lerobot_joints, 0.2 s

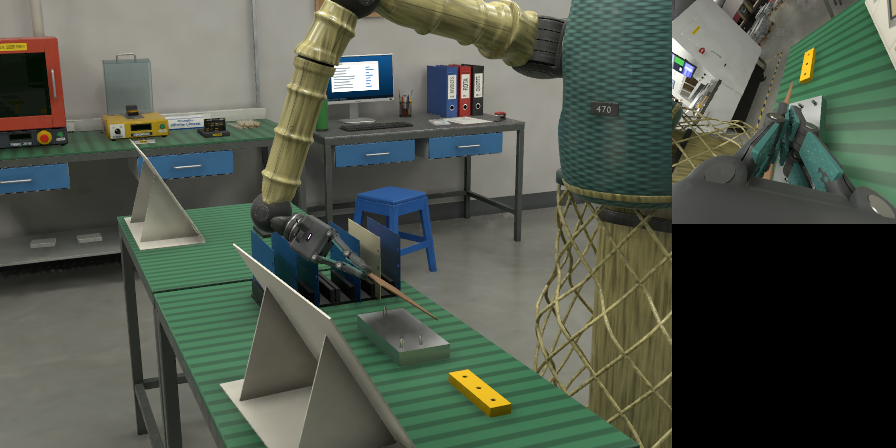R joints 110 16 -14 93 -124 81 73, 647 -289 959, -19 89 -42, 52 -27 -81, 2. Torso joints 819. Base. Camera 1854 771 1468, -71 -66 -25, -68 74 -2
{"j1.pos": 109.9, "j2.pos": 16.2, "j3.pos": -14.2, "j4.pos": 92.5, "j5.pos": -124.0, "j6.pos": 80.9, "j7.pos": 73.3, "grip.pos": 2, "t1.pos": 818.5, "forward.pos": 0.0, "left.pos": 0.0, "turn_left.pos": 0.0}

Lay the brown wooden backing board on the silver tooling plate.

{"j1.pos": 104.6, "j2.pos": 16.3, "j3.pos": -11.8, "j4.pos": 86.6, "j5.pos": -124.2, "j6.pos": 87.2, "j7.pos": 81.1, "grip.pos": 0, "t1.pos": 818.6, "forward.pos": 0.0, "left.pos": 0.0, "turn_left.pos": 0.0}
